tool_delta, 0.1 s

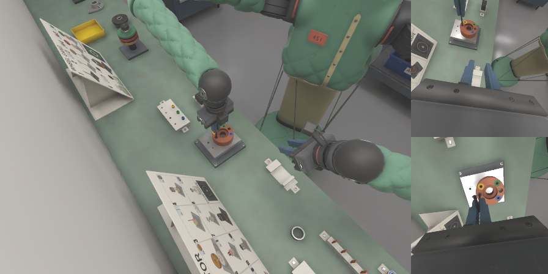R -14 675 449, -3 100 3, 80 1 60, 4. L 190 601 327, -41 71 57, 81 0 58, 25. Base. Camera 809, -6 85 52, 100 7 0

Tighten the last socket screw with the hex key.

R500500500499499519496 L500500500500500500500 B500500500
